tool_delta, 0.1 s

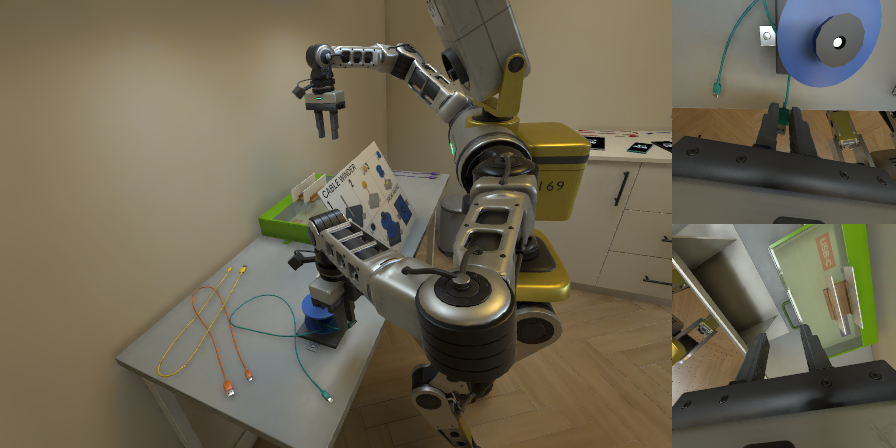R -47 248 987, 0 100 0, -80 0 60, 40. L -27 489 474, 6 100 -2, 61 -2 80, 15. Base. Camera 575, -5 49 87, 100 10 0

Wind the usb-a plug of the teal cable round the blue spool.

R500500500 L497534500497503474485 B500500500
